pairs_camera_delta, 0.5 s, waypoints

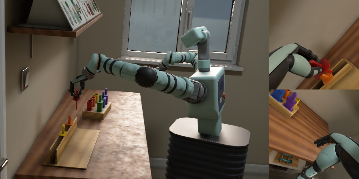R 116 -40 2233, -8 96 26, -93 -16 33, 81, tips 13 -10 103, 18 89 104, 3 90 105. L -281 28 1695, -8 96 26, 99 9 -4, 5, tips 13 -31 104, 20 -48 105, 6 -48 105. Base. Camera 691, 8 -96 -26

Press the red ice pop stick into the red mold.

R: position x=+0 y=+0 z=+1 rotation rx=-0.1 ry=+0.0 rz=+0.0 thumb thumb_x=+0 thumb_y=+0 thumb_z=+0 | L: position x=+25 y=-44 z=+192 rotation rx=+0.6 ry=+1.9 rz=+0.4 grip=-5 thumb thumb_x=+1 thumb_y=-13 thumb_z=-5 index index_x=-1 index_y=+7 index_z=-2 middle middle_x=-1 middle_y=+8 middle_z=-4 | base forward=+0 left=+0 turn_left=+0.0
